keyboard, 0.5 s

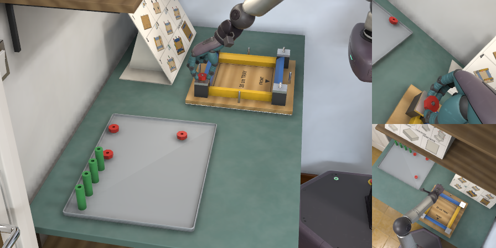R 58 864 1527, 0 100 1, -98 0 18, 22, tips 16 29 124, 24 66 125, 5 66 125, -10 41 62, -21 39 57. Base. Camera 1755, 0 57 82, 100 0 0

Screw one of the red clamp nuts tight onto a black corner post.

> r1 s1 e16 x15 middle 0 -2 -1 ring 0 0 -4 little 0 1 -4
